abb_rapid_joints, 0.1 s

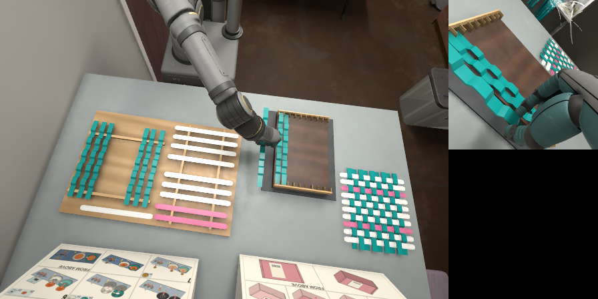R joints 6 35 42 85 12 50 -67, 464 293 91, -1 -1 -100, 4 100 -1, 5, tips 12 27 104, 13 52 105, 6 37 60. Torso joints 477. Base. Camera 708 170 690, -33 1 -94, -10 99 5
MoveAbsJ [6.2,35.1,42.5,84.7,11.7,49.6,-67.1], vmax, fine, tool0;
g_MoveTo 4.9;
Set_thumb [12.3,26.9,104.2];
Set_index [12.9,52.2,104.9];
Set_middle [5.6,36.6,60.2];
Set_torso [477.1];
Set_base [0.0,0.0,0.0];

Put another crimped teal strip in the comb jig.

MoveAbsJ [-8.1,40.4,38.9,77.0,6.8,46.1,-56.9], vmax, fine, tool0;
g_MoveTo 2.2;
Set_thumb [12.4,28.7,103.7];
Set_index [12.8,50.7,104.4];
Set_middle [5.5,36.6,60.0];
Set_base [0.1,-0.1,0.0];
